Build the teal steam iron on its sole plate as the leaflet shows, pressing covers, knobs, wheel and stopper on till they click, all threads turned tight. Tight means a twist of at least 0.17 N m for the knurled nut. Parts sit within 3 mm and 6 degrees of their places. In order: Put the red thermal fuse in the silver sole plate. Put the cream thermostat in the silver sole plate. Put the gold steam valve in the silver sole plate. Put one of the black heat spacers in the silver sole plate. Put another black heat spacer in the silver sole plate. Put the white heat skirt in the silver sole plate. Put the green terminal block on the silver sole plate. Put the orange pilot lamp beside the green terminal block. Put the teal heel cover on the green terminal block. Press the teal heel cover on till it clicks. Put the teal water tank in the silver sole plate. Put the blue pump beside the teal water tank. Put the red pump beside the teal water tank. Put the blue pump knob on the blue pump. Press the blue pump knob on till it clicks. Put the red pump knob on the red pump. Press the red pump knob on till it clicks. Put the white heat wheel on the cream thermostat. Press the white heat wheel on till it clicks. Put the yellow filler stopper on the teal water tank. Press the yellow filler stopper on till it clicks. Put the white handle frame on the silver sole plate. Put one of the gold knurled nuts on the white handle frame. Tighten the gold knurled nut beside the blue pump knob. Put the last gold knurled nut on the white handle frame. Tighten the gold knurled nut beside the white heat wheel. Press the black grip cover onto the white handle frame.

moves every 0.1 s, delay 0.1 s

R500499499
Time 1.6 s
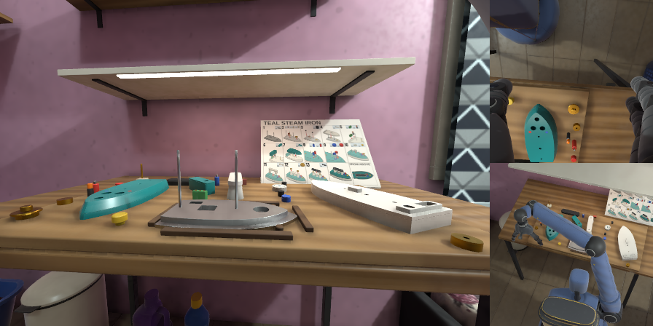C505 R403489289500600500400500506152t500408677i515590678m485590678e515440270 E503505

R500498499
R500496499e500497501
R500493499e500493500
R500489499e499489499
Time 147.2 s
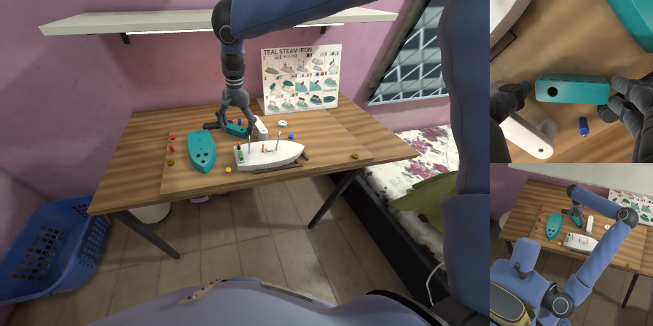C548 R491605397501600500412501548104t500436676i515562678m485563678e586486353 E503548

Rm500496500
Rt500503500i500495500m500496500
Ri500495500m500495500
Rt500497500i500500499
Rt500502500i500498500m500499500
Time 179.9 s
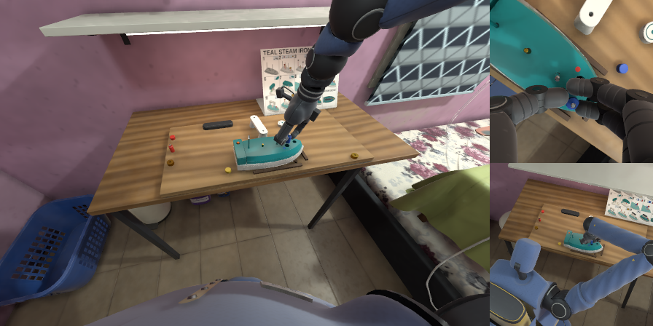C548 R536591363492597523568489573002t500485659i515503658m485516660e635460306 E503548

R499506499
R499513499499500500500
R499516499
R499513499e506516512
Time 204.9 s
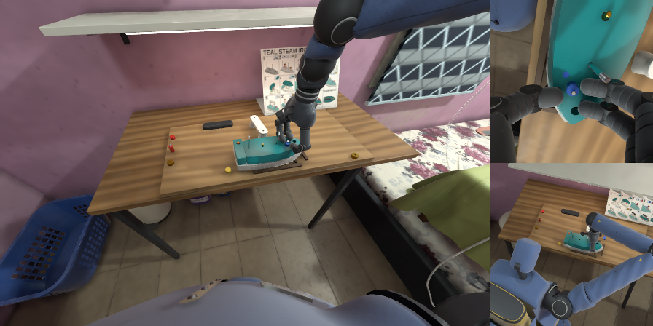C548 R540597361497600505462494592018t500479659i515520660m485519660e640480320 E503548

R499473499t500498500i500502500m500502501e500486488
R497463499e500483485
R495462499500499499500
R484470501500497499500m500501500
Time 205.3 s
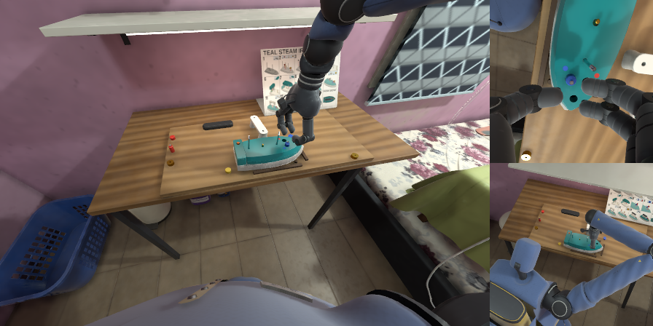C548 R539585361497600506461494592021t500478659i515521660m485521660e639473314 E503548

R471482502500495499500
R456492504499492499500e464488520
R446497504499490499500e454488526
R440499504499490499500e449491529
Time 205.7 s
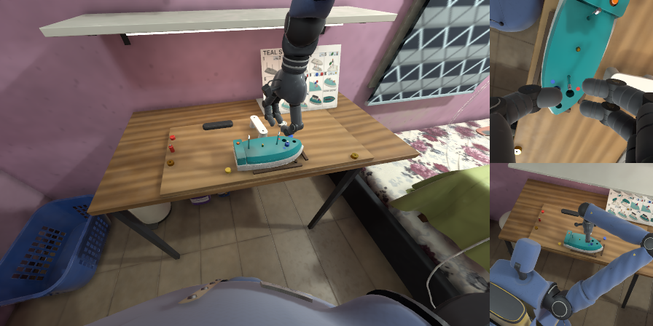C548 R523580363498600504452495587022t500477659i515522660m485522660e624466322 E503548

R438499504500489499500e447493528
R438500504500489500500e446495526
R438499504500489500500e446497523
R438499505500489500500e445498521
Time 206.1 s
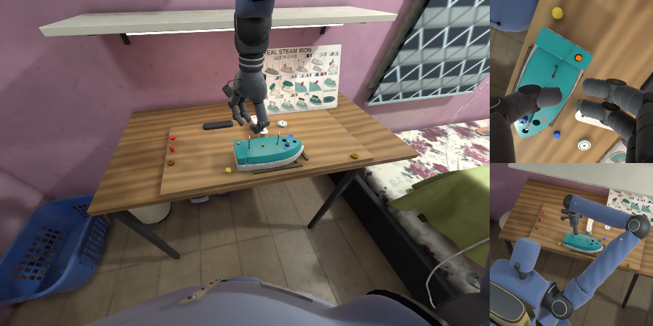C548 R500580365499600503440497580022t500477659i515522660m485522660e605464331 E503548

R437499505499489500500e443499518
R437499505499489500500e443500515
R437499505500489500500e443502513
R438499504500489500500e443502510
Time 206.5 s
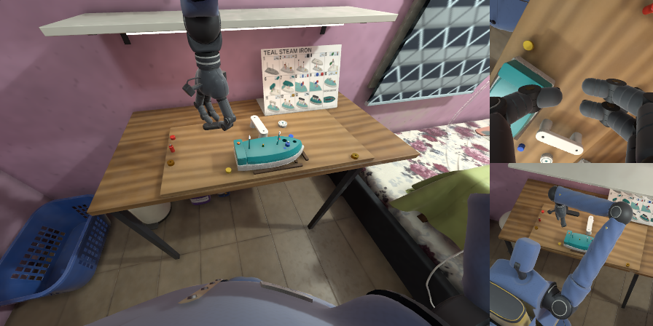C548 R474580368500600501428499569022t500477659i515522660m485522660e580462338 E503548

R438499504500489500500e442502507
R438500505500489500500e441504504
R439500505500489500500e442505501
R445500504500490500500e448505499
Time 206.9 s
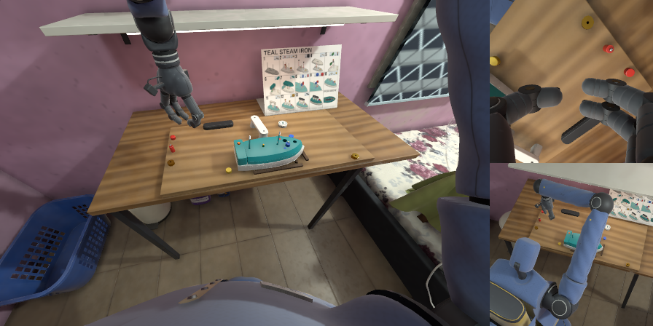C548 R448581370501600500417501556022t500477659i515522660m485522660e554462341 E503548

R454501503500492501500e456506499
R466510503500494501500
R478521502500496501500
R490533501
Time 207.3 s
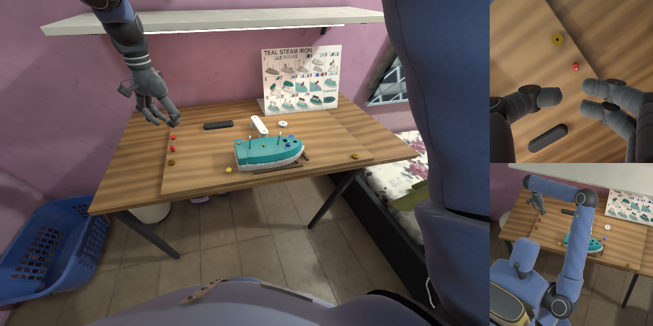C548 R430585372501600499411501546022t500477659i515522660m485522660e532467341 E503548

R497539499e495522515
R500533499e497518512
R501522499501500500500
R500510499
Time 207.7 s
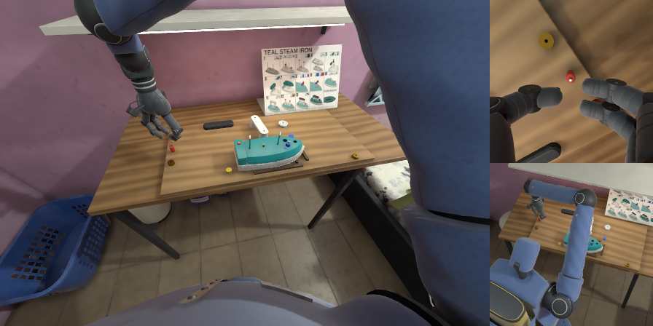C548 R429599372501600500411501546022t500477659i515522660m485522660e530474346 E503548

hold
R500499499
hold
hold
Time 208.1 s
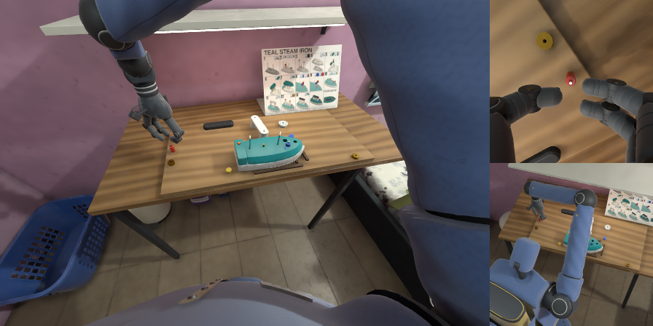C548 R429600372501600500411501546022t500477659i515522660m485522660e530474346 E503548

hold
hold
R501498499
hold
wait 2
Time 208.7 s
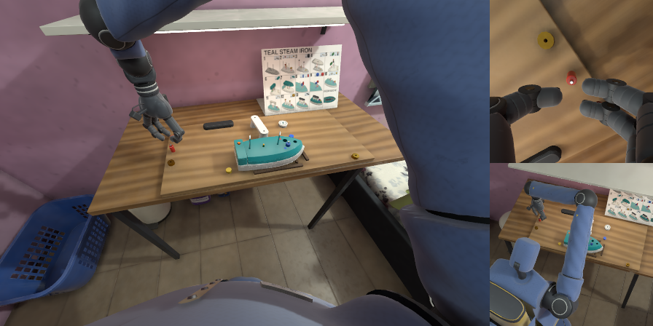C548 R429600372501600500411501546022t500477659i515522660m485522660e530474346 E503548

R500507499
R500514500
R500519500
R501518500
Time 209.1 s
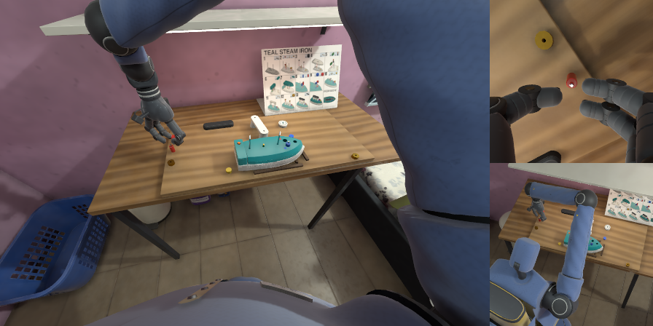C548 R429605372501600500411501546022t500477659i515522660m485522660e530477348 E503548

R501516499
R500512499
R500507498
hold
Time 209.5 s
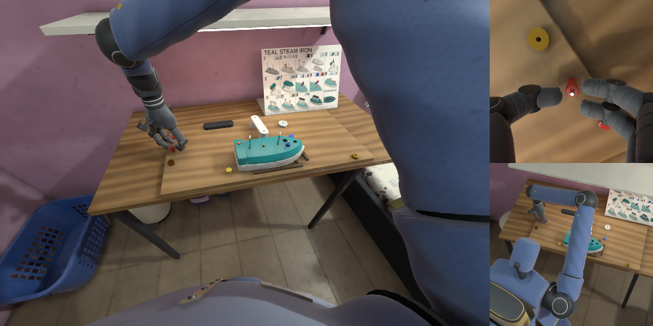C548 R429611372501600500411501546022t500477659i515522660m485522660e529481350 E503548

hold
Rt500505500i500495500m500495500
hold
Rt500505500i500495500m500495500
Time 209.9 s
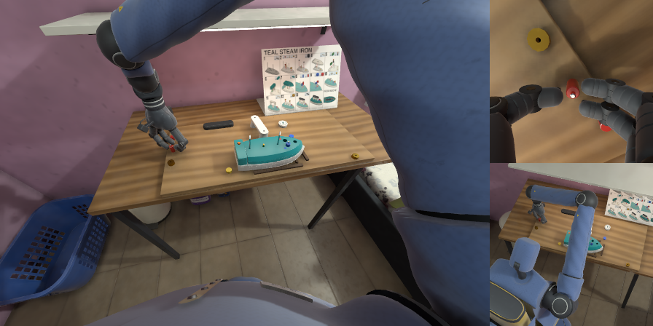C548 R430611372501600500411501546015t500481659i515518660m485518660e529481351 E503548

Rt500503500i500495500m500495500
Rt500503500i500495500m500495500
Rt500498500i500499500m500495500
Rm500494499
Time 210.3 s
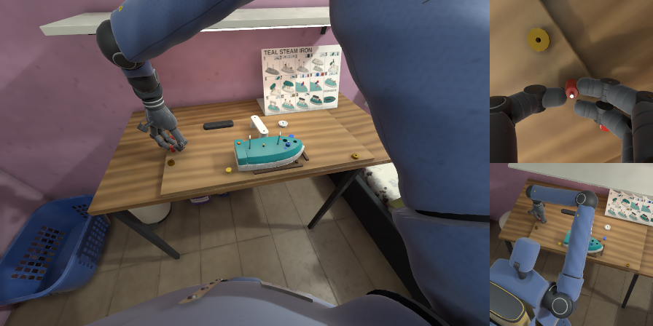C548 R430611372501600500411501546009t500483659i515515661m485513660e530481351 E503548

Rm500495500
Rt500501499i500498499m500500499
Rt500504498i500496498m500500499
Rt500506498i500495498m500499499
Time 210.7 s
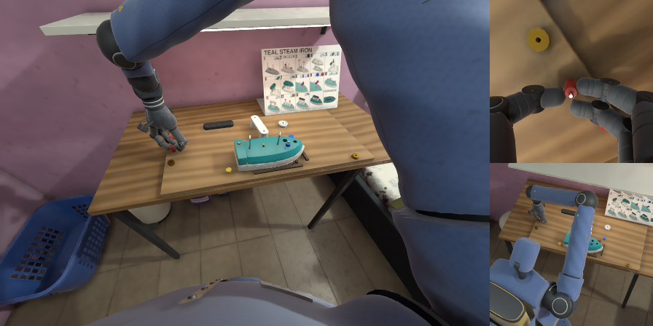C548 R430611372501600500411501546008t500482658i515515660m485510659e530481351 E503548

Ri500495498m500497499
hold
R499497500t500505498i500494497
R499494500e500497498
